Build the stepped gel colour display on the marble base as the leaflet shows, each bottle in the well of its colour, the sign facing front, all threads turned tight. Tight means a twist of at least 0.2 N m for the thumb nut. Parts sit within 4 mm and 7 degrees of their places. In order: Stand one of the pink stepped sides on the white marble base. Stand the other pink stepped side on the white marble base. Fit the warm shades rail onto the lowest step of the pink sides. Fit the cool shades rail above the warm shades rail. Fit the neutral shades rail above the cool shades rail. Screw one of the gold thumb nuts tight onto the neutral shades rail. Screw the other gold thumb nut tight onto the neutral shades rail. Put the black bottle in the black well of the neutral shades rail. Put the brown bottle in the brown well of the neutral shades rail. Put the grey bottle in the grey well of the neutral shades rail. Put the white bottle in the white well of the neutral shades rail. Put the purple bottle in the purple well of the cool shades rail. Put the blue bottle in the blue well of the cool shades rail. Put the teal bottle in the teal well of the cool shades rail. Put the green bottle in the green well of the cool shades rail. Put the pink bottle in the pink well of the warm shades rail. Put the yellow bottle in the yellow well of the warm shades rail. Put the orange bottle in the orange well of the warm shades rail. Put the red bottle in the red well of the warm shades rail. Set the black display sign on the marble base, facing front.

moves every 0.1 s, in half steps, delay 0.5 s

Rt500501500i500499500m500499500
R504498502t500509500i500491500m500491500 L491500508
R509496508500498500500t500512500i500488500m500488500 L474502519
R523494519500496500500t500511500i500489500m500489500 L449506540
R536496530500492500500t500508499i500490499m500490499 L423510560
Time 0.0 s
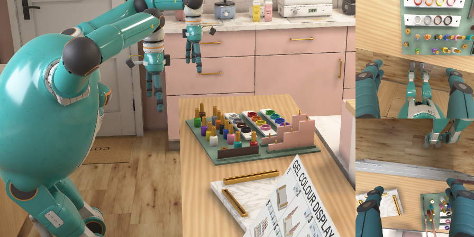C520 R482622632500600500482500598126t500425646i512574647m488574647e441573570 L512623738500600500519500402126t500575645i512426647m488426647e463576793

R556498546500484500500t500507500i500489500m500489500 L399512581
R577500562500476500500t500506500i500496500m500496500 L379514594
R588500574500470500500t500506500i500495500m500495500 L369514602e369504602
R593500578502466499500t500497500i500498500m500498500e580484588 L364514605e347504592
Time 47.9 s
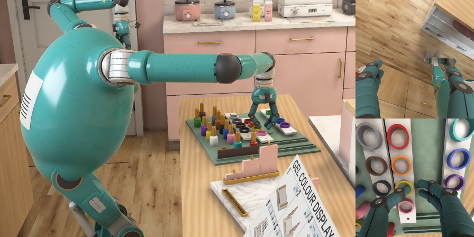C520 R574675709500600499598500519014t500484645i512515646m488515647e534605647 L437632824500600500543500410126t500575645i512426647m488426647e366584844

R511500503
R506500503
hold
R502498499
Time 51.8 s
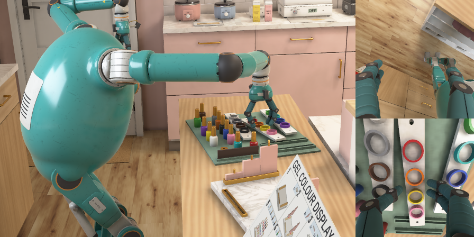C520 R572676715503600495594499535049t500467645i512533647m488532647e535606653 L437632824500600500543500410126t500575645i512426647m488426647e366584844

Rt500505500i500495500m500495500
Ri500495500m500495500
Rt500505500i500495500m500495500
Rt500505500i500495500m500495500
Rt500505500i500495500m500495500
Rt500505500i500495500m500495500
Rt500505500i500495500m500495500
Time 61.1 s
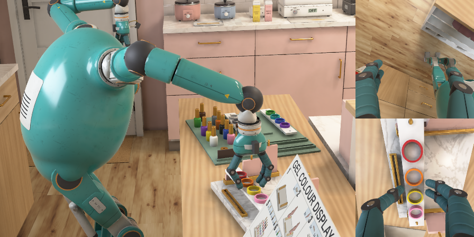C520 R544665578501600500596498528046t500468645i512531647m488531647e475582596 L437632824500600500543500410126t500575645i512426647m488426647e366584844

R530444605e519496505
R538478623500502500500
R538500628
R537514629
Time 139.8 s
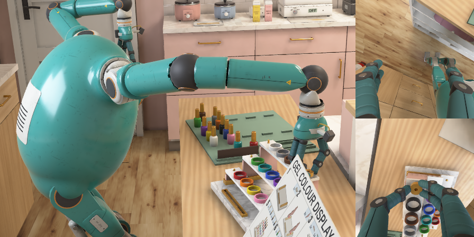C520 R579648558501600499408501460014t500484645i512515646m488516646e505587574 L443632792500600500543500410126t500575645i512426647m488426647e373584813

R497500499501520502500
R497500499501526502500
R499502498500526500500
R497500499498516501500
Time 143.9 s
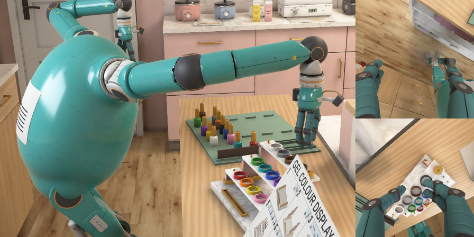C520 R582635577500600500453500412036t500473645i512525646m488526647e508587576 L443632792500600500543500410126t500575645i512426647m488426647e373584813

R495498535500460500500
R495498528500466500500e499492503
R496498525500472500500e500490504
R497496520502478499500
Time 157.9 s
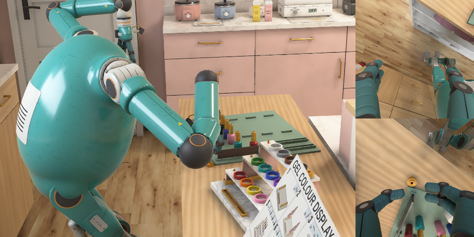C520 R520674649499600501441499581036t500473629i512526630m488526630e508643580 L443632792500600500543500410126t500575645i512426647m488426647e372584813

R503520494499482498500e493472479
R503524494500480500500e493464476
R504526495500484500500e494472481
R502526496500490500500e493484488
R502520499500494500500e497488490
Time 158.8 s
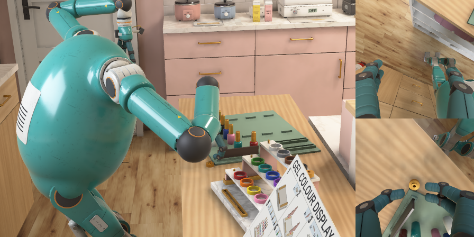C520 R521679648500600500430500571036t500473629i512526630m488526630e507636576 L443632792500600500543500410126t500575645i512426647m488426647e373584813

hold
hold
R500504500
R500510500
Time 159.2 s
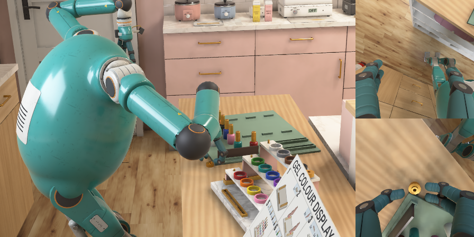C520 R521683648500600500428500569036t500473629i512526630m488526630e507634575 L443632792500600500543500410126t500575645i512426647m488426647e372584813

R500510500
R500510500
R500510500
R500510500
R500508500
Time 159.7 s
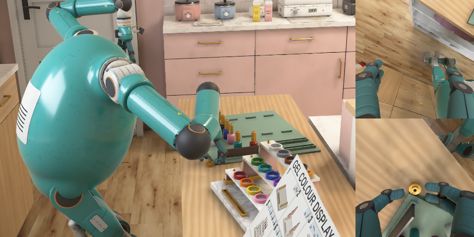C520 R521683648500600500428500569036t500473629i512526630m488526630e507634575 L443632792500600500543500410126t500575645i512426647m488426647e372584813

R500508500
R501508502
R500500500
Ri500500501m500500501
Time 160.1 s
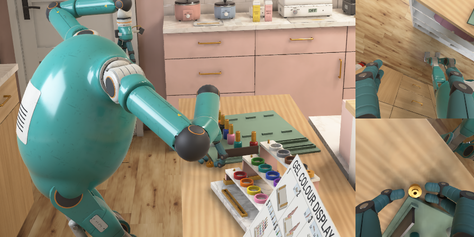C520 R521685648500600500428500569036t500473629i512526630m488526630e506635575 L443632792500600500543500410126t500575645i512426647m488426647e372584813

hold
hold
hold
hold
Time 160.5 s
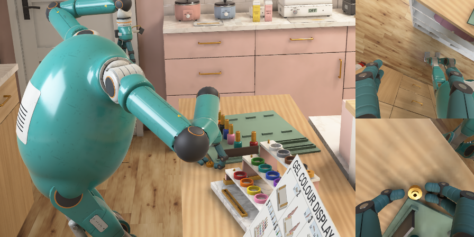C520 R521687648500600500428500569036t500473629i512526630m488526630e506636575 L443632792500600500543500410126t500575645i512426647m488426647e372584813

Rt500502500i500498500m500497500
Rt500505500i500495500m500495500
Rm500495500
R500502500i500495500m500495500
Rt500502500i500495500m500495500
Rt500502500i500495500m500495500
Rt500503500i500495500m500495500
Rt500503500i500495500m500495500
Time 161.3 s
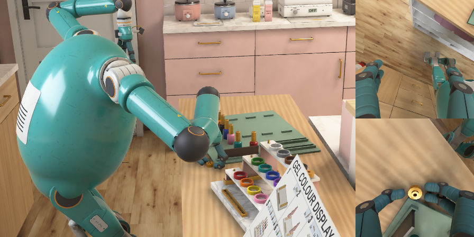C520 R521687648500600500428500569032t500475629i512524630m488524631e506636575 L443632792500600500543500410126t500575645i512426647m488426647e372584813

R501502502t500504500i500495500m500495500
Rt500500499i500500499m500499500
Rt500502499i500499499m500499499
Rt500503498i500498498m500498498
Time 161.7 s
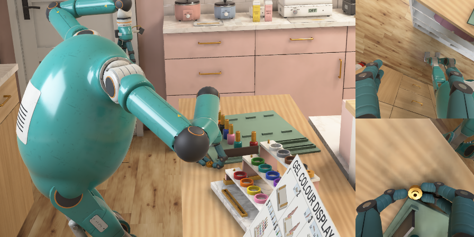C520 R521687648500600500428500569023t500478629i512518630m488518631e506636575 L443632792500600500543500410126t500575645i512426647m488426647e372584813

R500502500i500498499
Rt500504499i500497499m500497499
Rt500503500i500498500
hold
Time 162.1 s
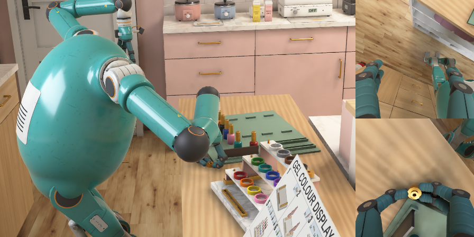C520 R521687648500600500428500569018t500480630i512515631m488515631e506636575 L443632792500600500543500410126t500575645i512426647m488426647e372584813

Rt500503499
Ri500497499
Rt500504499
hold
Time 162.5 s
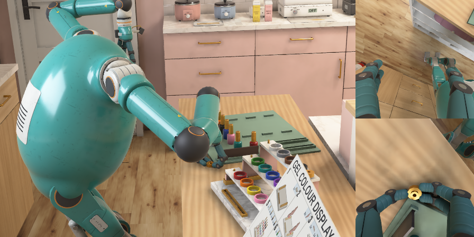C520 R522687648500600500428500569018t500480629i512515630m488515630e506636575 L443632792500600500543500410126t500575645i512426647m488426647e372584813

hold
R500496500
R500490500
R500486500t500503499
R500482500t500502499
R500482500
R499482498
R499484498
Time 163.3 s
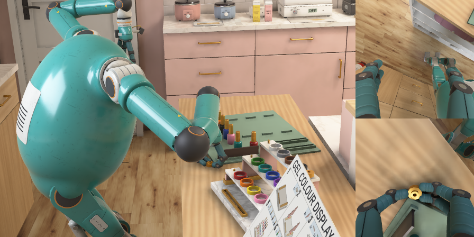C520 R521686648500600500428500569018t500481629i512516630m488515631e506636575 L443632792500600500543500410126t500575645i512426647m488426647e372584813

R500486500
hold
hold
R500500500
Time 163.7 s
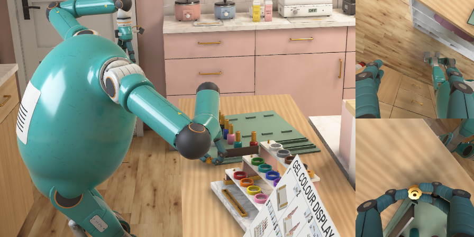C520 R521683648500600500428500569018t500480629i512516630m488515631e507634575 L443632792500600500543500410126t500575645i512426647m488426647e372584813

hold
hold
R500490500t500503499
R500478500e509468495
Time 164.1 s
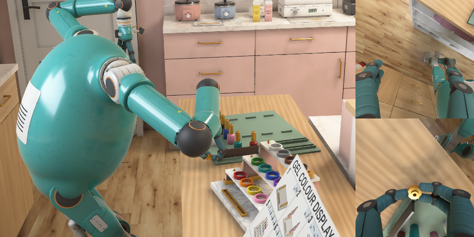C520 R521680648500600500428500569018t500480629i512516630m488515631e508632575 L443632792500600500543500410126t500575645i512426647m488426647e372584813

R500462500e512446493
R499448498
R499440498
R500438500e511446499
R503438501e509430500
R505438504501506502500i500496498m500496498e509442504
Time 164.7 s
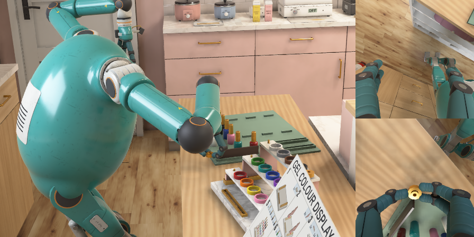C520 R521677648500600500428500569018t500480629i512516630m488515631e509629575 L443632792500600500543500410126t500575645i512426647m488426647e372584813

R516450521499520503500e530472524
R532464539499536503500
R545478555500548500500i500497499e560508558
R550490564500556500500e561506567
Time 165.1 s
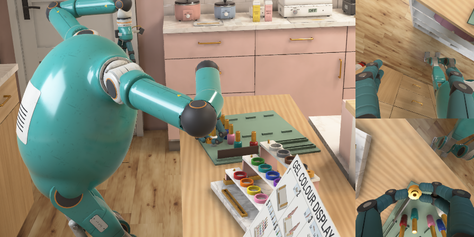C520 R522664648501600500428500569018t500480629i512516630m488515631e511618574 L443632792500600500543500410126t500575645i512426647m488426647e372584813

R552492567500560500500e556504567
R550494568503560501500t500504498i500496498e548498565
R549496566503558501500t500505498m500496498e542492561
R551494565500560500500i500495498e539488565
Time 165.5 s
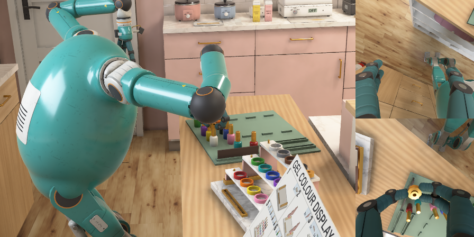C520 R526654654499600500443499582018t500480629i512515630m488515631e517611579 L443632792500600500543500410126t500575645i512426647m488426647e372584813

R554494566500560500500e536496567
R552494567502560499500e531490567
R552496567504558502500e526490561
R552494567508556507500
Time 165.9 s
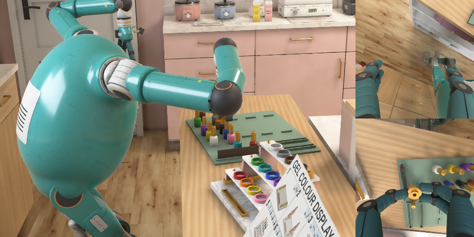C520 R537653668499600500483499599018t500480629i512515630m488515631e529612594 L443632792500600500543500410126t500575645i512426647m488426647e373584813

R548498567517550513500
R545500567527544519500
R541502560537536525500
R536504555544526528500
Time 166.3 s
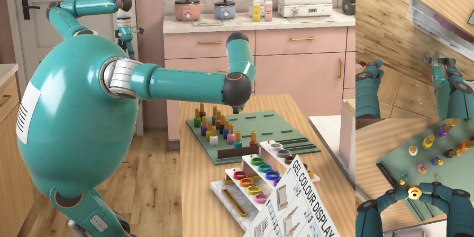C520 R548651682499600500528500596017t500481629i512515631m488515631e537610608 L443632792500600500543500410126t500575645i512426647m488426647e373584813

R531504551547520531500
R529506548550518531500
R527508544550516531500
R526508545549514530500
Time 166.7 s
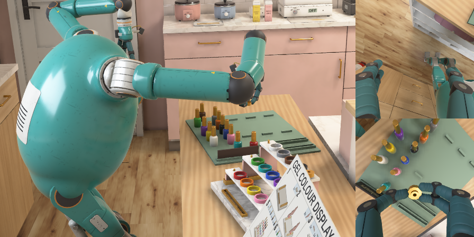C520 R558651697489598517560493580017t500481629i512515631m488515631e541612619 L443632792500600500543500410126t500575645i512426647m488426647e372584813

R525508548549514530500
R527508547549516530500
R523508544549516530500
R521508541545514527500
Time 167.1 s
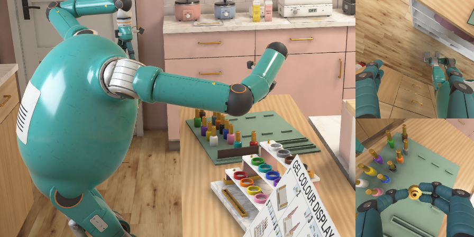C520 R564652709473581551574484565017t500481629i512515631m488515631e540621619 L443632792500600500543500410126t500575645i512426647m488426647e372584813

R516508532534510520500
R510504522521508513500t500503499i500496498m500497498
R506502510511504507500
hold
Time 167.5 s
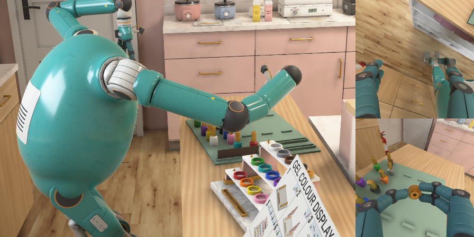C520 R570653720465550579585481550017t500481629i512515631m488515631e537635622 L443632792500600500543500410126t500575645i512426647m488426647e372584813

hold
hold
R498500501e504492491
Re511478482
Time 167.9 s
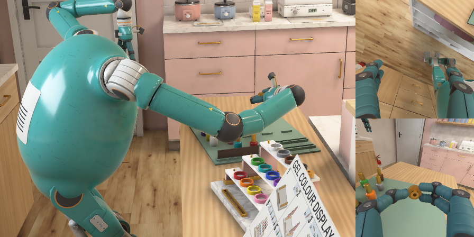C520 R572654726466526590590483539017t500480629i512515631m488515631e533645628 L443632792500600500543500410126t500575645i512426647m488426647e372584813

Re512466481
R500502500e513462483
R500502500e513464486
Re511466487
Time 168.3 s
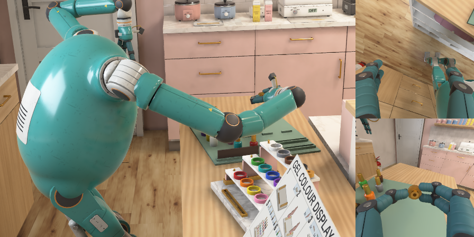C520 R573654727465525590590483539017t500480629i512515631m488515631e533646629 L443632792500600500543500410126t500575645i512426647m488426647e372584813

Re510464490
R497502499e511464491
Re510466494
hold
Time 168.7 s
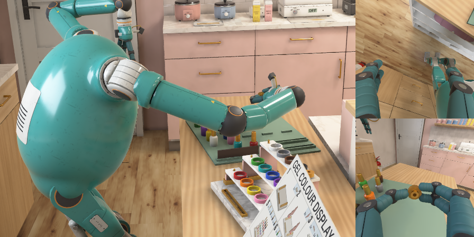C520 R573654727466525590590483539017t500480629i512515631m488515631e536639625 L443632792500600500543500410126t500575645i512426647m488426647e372584813

hold
R500502500
hold
hold
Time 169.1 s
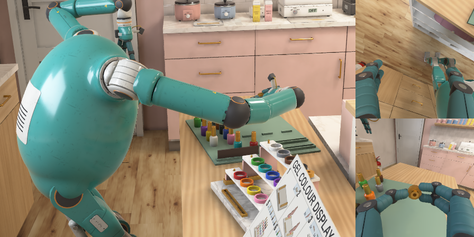C520 R572654727466525591590483539017t500480629i512515631m488515631e538632623 L443632792500600500543500410126t500575645i512426647m488426647e372584813

R500508500
R500520500
R500534500e494526510
R500546500498500501500e490538515
R501550502e489542518
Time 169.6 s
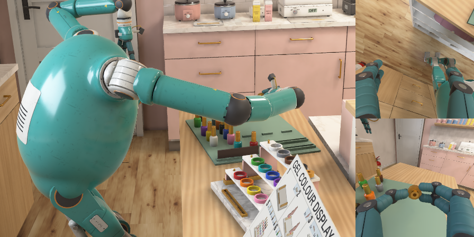C520 R573654727466525591590483539017t500480629i512515631m488515631e539630623 L443632792500600500543500410126t500575645i512426647m488426647e372584813

R501552502e489540518
R500550500e488538519
R500546500e486536520
R500538500e489528518
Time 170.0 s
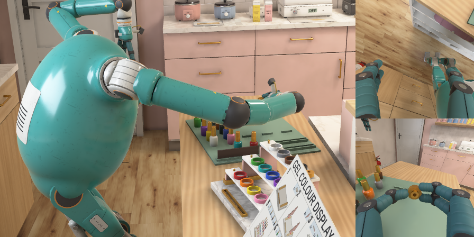C520 R572659727466525590590483539017t500480629i512515631m488515631e538632624 L443632792500600500543500410126t500575645i512426647m488426647e372584813

R500528500e494520513
R501512502
hold
R500500500
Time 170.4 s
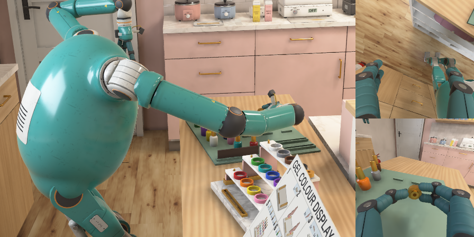C520 R572670727465526590590484539017t500480629i512515631m488515631e535641628 L443632792501600500543500410126t500575645i512426647m488426647e372584813

hold
hold
hold
R500502500
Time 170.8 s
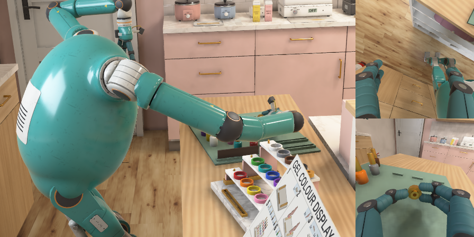C520 R572675727466526590591484539017t500480629i512515631m488515631e533646630 L443632792500600500543500410126t500575645i512426647m488426647e372584813

R500506500
R500510500
R500512500
R500512500
R500512500
R500510500
R500508500t500502500i500495497m500497499
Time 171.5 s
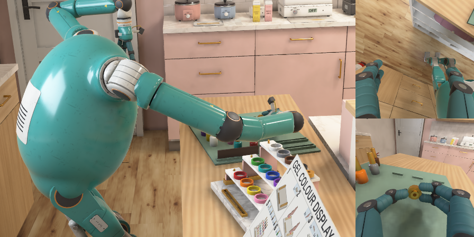C520 R572676727466526590591484539017t500480629i512515631m488515631e533646631 L443632792500600500543500410126t500575645i512426647m488426647e372584813

R500508500
R500510500
R500510500
R500510500
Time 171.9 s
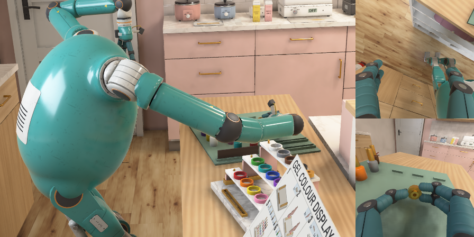C520 R572678727466526590591484539017t500480629i512515631m488515631e533647632 L443632792500600500543500410126t500575645i512426647m488426647e372584813

R500508500
R500500500
Rt500504498
hold
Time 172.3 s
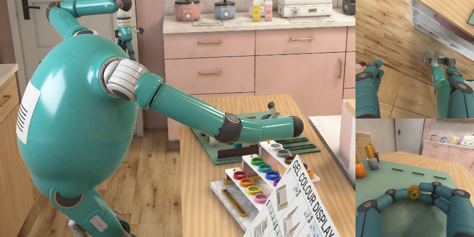C520 R572680727466526590591484539018t500480630i512515630m488514631e533648633 L443632792500600500543500410126t500575645i512426647m488426647e372584813

hold
hold
hold
Rt500503499i500496498m500498499
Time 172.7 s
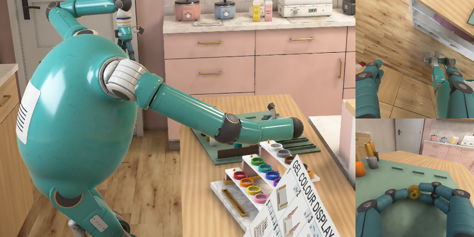C520 R572681727466526590590483539018t500480630i512515630m488514631e532648633 L443632792500600500543500410126t500575645i512426647m488426647e372584813

Rt500501500i500499499m500499500
Rt500499500i500501500m500501500
Rt500498500i500502500m500502500
Rt500497500i500503500m500504500
Rt500496500i500505500m500505500
